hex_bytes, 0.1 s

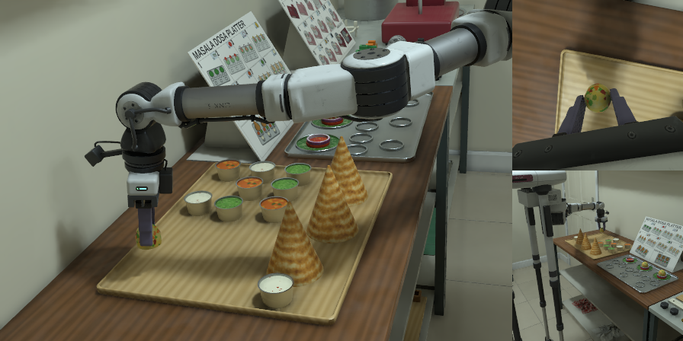R -239 552 1017, -12 99 -1, -6 1 100, 41. Base. Camera 631, -4 41 91, 100 10 0

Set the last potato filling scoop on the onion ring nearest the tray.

7FA8137F9800800800A43800800800
